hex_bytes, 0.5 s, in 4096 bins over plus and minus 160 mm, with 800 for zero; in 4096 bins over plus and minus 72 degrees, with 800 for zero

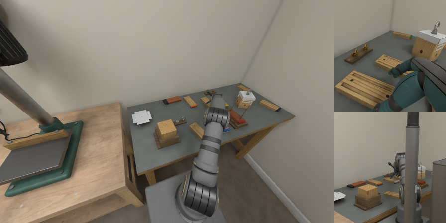R 365 574 717, -23 80 55, 92 0 38, 76, tips 13 -6 104, 18 81 107, 3 84 105. Base. Camera 631, 0 69 72, 100 0 0

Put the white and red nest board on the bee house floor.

74B82F93D8008008001FE8008008007FC8187FE8007F3800800800800
